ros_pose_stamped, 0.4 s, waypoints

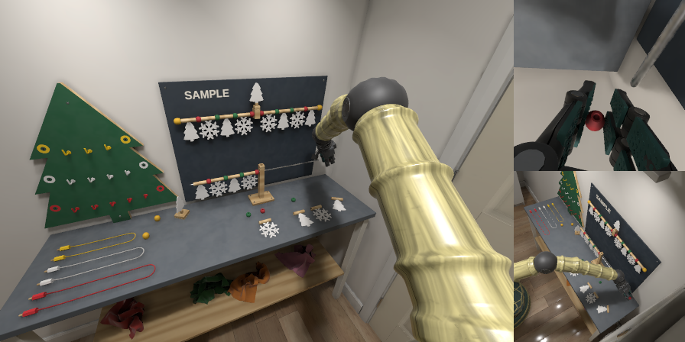R 1047 -490 165, 40 -44 -80, 91 23 33, 22. Base. Head -6 30. Camera 141 -10 653, 86 -9 -50, -10 -99 0
pose: {position: {x: 1.0471, y: -0.4898, z: 0.1654}, orientation: {x: 0.621, y: 0.718, z: -0.037, w: 0.312}}
gripper: {position: 0.0223}
base: {forward: 0.0000, left: 0.0000, turn_left: 0.000}
head: {pan: -0.104, tilt: 0.526}

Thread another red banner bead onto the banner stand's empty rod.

pose: {position: {x: 1.0496, y: -0.4507, z: 0.1701}, orientation: {x: 0.620, y: 0.717, z: -0.038, w: 0.318}}
gripper: {position: 0.0195}
base: {forward: -0.0001, left: 0.0000, turn_left: 0.000}
head: {pan: -0.106, tilt: 0.526}
